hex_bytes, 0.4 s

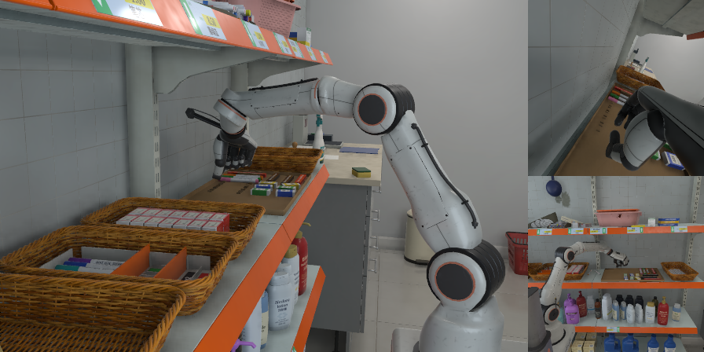R -125 300 1517, -23 95 22, 22 -17 96, 2, tips 25 50 155, 25 85 157, 9 61 105, -14 57 94, -30 56 85. Base. Camera 357, 0 19 98, 100 -1 0

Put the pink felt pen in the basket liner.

777C9297A7E08127EDFBD800800800800800800800800800800800800800800800800800800
